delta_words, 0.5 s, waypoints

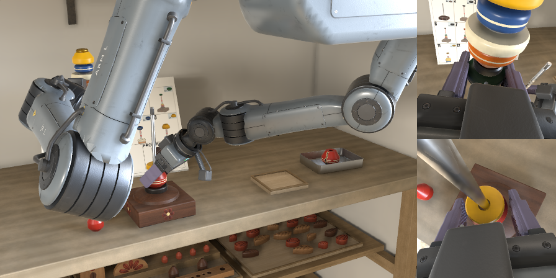R -142 471 1183, -63 71 33, 47 1 88, 63. L -275 264 1114, -3 26 97, 100 0 3, 48. Base. Camera 566, 0 30 95, 100 2 0

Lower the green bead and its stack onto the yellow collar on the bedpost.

R right 11 up 1 near 6 open 9 L right 1 close 10 B500500500
